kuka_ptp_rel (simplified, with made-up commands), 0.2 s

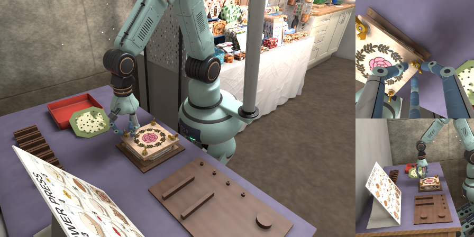R joints -5 5 120 -2 43 89, 371 29 67, 0 -1 -100, 12 -99 1, 32, tips 0 -24 147, 21 12 147, -21 12 147. Torso joints 149. Base. Camera 690 650 560, -56 -62 -54, -75 66 1

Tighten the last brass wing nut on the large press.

PTP_REL {A1 -0.01, A2 -1.10, A3 -0.45, A4 0.07, A5 1.42, A6 -23.18}
GRIP(26.5)
SET_thumb({thumb_x 0.0, thumb_y 4.6, thumb_z -0.2})
SET_index({index_x -5.1, index_y -2.9, index_z -0.3})
SET_middle({middle_x 3.3, middle_y -1.3, middle_z -0.8})
